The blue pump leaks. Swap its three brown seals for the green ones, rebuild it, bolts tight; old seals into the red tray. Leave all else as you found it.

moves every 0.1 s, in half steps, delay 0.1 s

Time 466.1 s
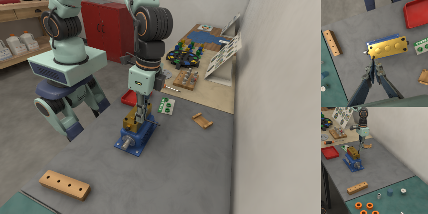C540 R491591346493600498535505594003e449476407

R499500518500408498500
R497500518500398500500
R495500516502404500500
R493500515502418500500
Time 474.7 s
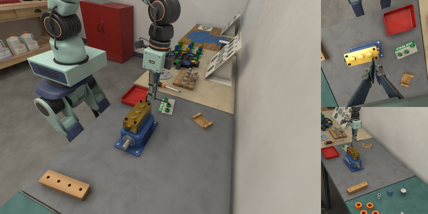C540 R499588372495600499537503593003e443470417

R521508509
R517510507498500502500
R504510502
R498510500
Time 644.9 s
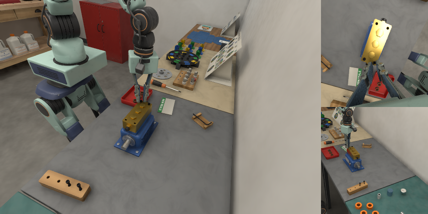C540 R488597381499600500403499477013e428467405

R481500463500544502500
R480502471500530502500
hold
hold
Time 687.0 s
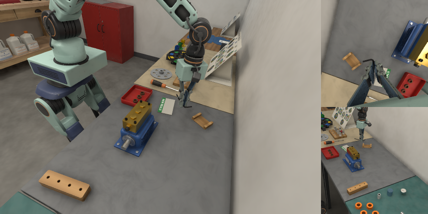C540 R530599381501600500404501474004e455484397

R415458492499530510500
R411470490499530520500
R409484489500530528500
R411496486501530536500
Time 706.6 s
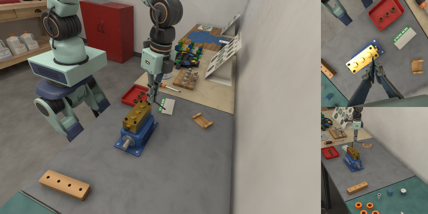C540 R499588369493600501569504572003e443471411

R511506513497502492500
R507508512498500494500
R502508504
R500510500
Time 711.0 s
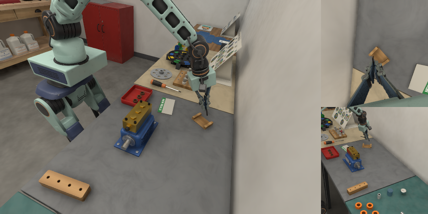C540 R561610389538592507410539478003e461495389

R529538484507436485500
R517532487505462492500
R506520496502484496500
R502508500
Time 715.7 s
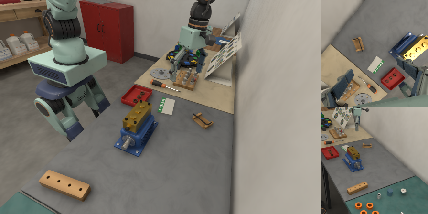C540 R531575393501600499421500439138e446479395

hold
R502500500
hold
hold
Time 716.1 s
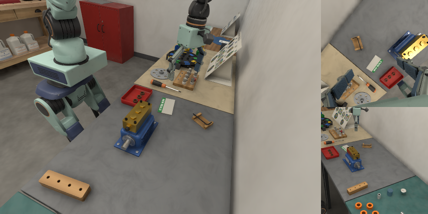C540 R530575394500600500421500439138e446479395

R502500502
hold
hold
hold
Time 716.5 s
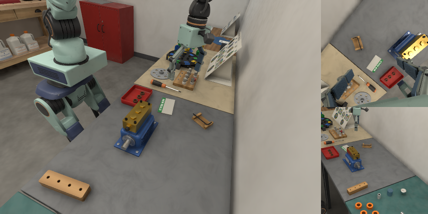C540 R530575394500600500421500439138e446479396

hold
hold
hold
hold
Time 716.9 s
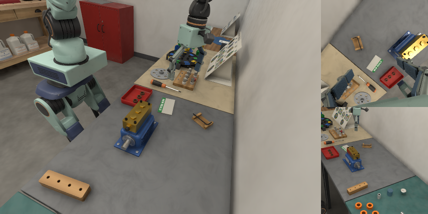C540 R530575394500600500421500439138e446479396

hold
hold
hold
hold
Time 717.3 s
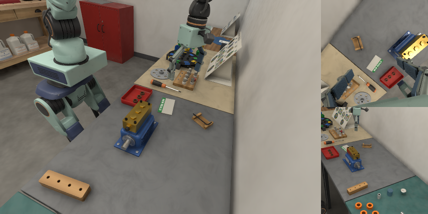C540 R530575394500600500421500439138e446479396

done
